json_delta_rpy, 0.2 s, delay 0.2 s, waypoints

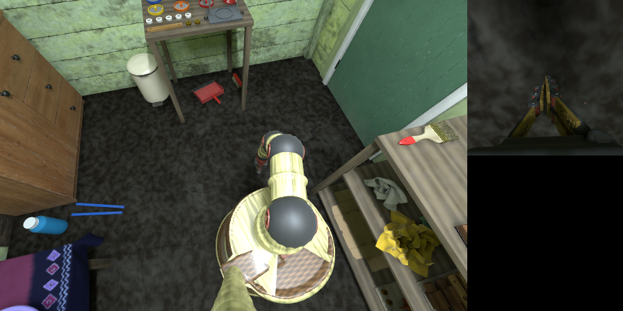R 461 -249 62, 1 0 -100, 59 81 0, 2. Base. Head -25 64. Camera 33 161 1491, 39 -18 -90, -42 -91 0

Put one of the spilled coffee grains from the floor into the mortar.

{"arm": {"position": {"x": -43.5, "y": 14.2, "z": 147.8}, "rotation": {"roll": 0.4, "pitch": 0.6, "yaw": -0.2}, "grip": 0.05}, "base": {"forward": 0.7, "left": 0.1, "turn_left": 0.0}}
